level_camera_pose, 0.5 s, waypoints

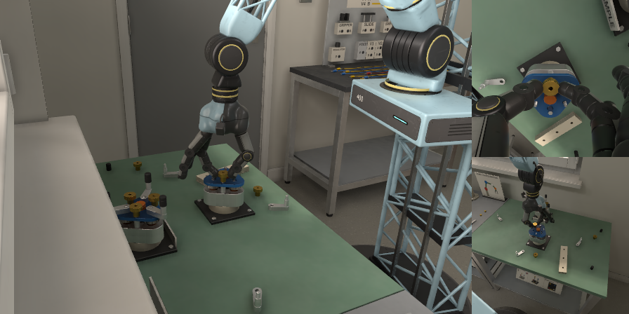R -21 436 932, -1 100 0, -99 -1 13, 19, tips 0 -22 175, 30 94 176, 0 20 178, -30 95 176. Base. Camera 562, 1 40 92, 100 -2 0
R495609483499600500401499513019t500500500i500500500m500500500r500500500 B500500500

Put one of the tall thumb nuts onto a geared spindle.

R495609483499600500401499514022t500499500m500501500
